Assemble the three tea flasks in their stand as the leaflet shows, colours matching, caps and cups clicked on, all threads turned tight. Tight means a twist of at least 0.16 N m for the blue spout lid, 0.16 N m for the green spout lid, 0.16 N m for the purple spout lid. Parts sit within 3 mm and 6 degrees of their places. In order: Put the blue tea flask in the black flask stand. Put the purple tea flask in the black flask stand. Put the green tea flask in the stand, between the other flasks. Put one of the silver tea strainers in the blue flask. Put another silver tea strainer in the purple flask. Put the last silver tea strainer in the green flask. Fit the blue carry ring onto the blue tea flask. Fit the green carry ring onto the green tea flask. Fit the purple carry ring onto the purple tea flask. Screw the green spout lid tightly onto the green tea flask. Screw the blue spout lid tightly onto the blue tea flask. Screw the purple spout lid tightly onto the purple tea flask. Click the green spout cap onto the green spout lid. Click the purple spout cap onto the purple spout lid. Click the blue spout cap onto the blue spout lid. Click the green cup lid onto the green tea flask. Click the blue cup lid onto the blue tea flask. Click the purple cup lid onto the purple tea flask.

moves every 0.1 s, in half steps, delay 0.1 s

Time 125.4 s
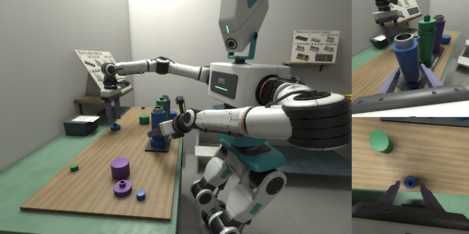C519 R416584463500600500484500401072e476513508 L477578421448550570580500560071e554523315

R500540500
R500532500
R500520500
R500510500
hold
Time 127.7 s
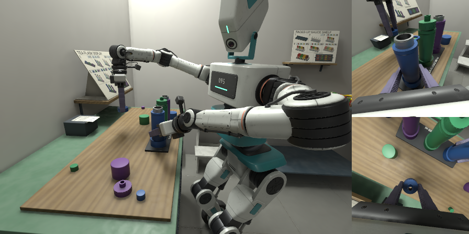C519 R436559449499600500537500407051e480499510 L477578421448550570580500560057e554523315

R586438436500434498500
R588446436500432498500
R590452435500430500500
R594460432500428498500e512474463
R594468432500430498500
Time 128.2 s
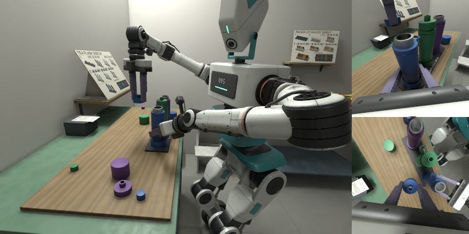C519 R458545433499600500583501444051e482493504 L477578421448550570580500560057e554523315

R579482442500440498500
R563498453500452498500e485532458
R548510465500464498500e471568459
R532522477500474500500e472574467
R517522486500486500500e483554479
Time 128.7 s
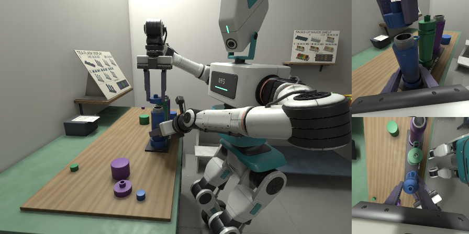C519 R477544420500600500599500489051e481497492 L477578421448550570580500560057e554523315

R507512494
hold
hold
R500502500
R500506500500498500500
R500508498
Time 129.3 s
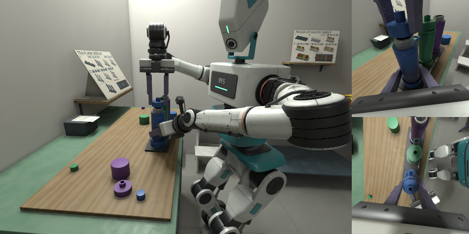C519 R478546419500600500600500493051e479504490 L477578421448550570580500560057e554523315

R498508498
R498510498
R500512500500506500500
R500508500500534500500e505482511
R500504500500564500500e507474515
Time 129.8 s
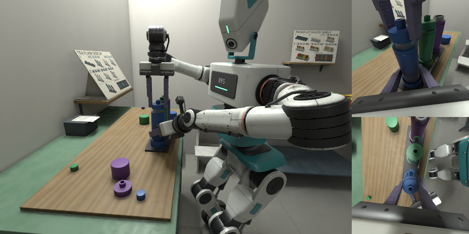C519 R478549419500600500599500488051e478505490 L477578421448550570580500560057e554523315

R500504500500586500500
R500504500500598500500
R500504500500602500500
R500504500500604500500
R500504500500604500500
